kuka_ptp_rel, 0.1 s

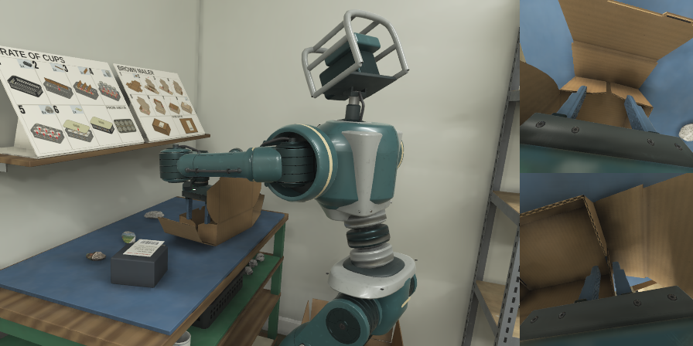R joints 67 17 -62 60 -116 102 25, 559 -149 84, -12 -2 -99, 19 -98 0, 23. L joints 83 23 -92 79 -96 84 157, 523 96 99, 0 -1 -100, 98 19 0, 69. Torso joints 362. Base. Camera -435 929 518, 63 -76 -19, -76 -65 6

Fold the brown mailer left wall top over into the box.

R: PTP_REL {A1 0.41, A2 1.99, A3 1.45, A4 2.62, A5 -0.15, A6 -2.44, A7 0.01}
R: GRIP(27.5)
L: GRIP(69.2)
